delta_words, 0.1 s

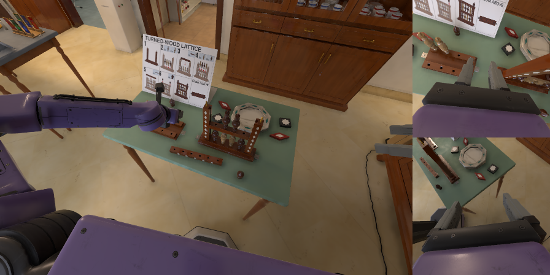R 532 410 274, -44 71 55, 79 0 62, 94. L -125 513 469, 19 70 69, 96 0 -27, 36. Base. Camera 696, 0 83 56, 100 0 0

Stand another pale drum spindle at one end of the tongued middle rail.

R right 0 L left 61 down 23 away 43 ccw 5 B500500500
